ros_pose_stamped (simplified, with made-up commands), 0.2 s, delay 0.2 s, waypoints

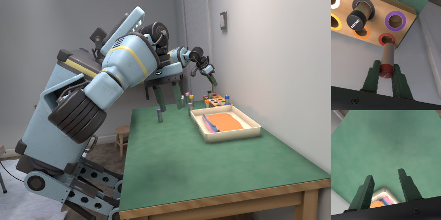R 398 -407 986, 14 -7 -99, -87 47 -16, 45. L 737 285 902, 48 6 -88, -12 99 0, 22. Base. Camera 331 -1109 1178, 7 96 -27, 99 -10 -11
right_pose: {position: {x: 0.3981, y: -0.4072, z: 0.9863}, orientation: {x: -0.510, y: 0.856, z: -0.067, w: 0.042}}
right_gripper: {position: 0.0448}
left_pose: {position: {x: 0.7365, y: 0.2850, z: 0.9017}, orientation: {x: -0.058, y: 0.967, z: 0.016, w: 0.248}}
left_gripper: {position: 0.0216}
base: {forward: 0.0000, left: 0.0000, turn_left: 0.000}

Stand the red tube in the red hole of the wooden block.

right_pose: {position: {x: 0.3980, y: -0.4074, z: 0.9862}, orientation: {x: -0.516, y: 0.853, z: -0.067, w: 0.045}}
left_pose: {position: {x: 0.7367, y: 0.2829, z: 0.8964}, orientation: {x: -0.058, y: 0.967, z: 0.016, w: 0.248}}
left_gripper: {position: 0.0178}
base: {forward: -0.0004, left: 0.0000, turn_left: 0.000}
